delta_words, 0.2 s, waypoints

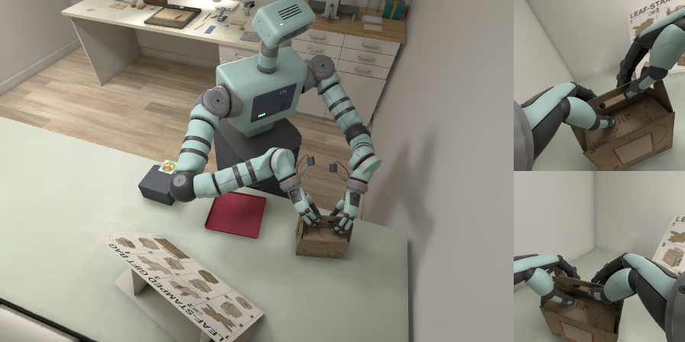R 195 712 434, 69 70 -17, -14 -10 -98, 6, tips 12 30 104, 18 49 105, 4 49 105. L 247 742 432, -42 89 -16, -3 16 99, 20, tips 19 -26 106, 18 -60 105, 3 -57 105. Base. Camera 872, 2 76 65, 100 -2 0

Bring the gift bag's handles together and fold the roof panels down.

R left 4 up 1 near 6 cw 1 close 6t500505500i500496500m500495500 L down 6 tipaway 0 open 1t497502500i500500500m500503499
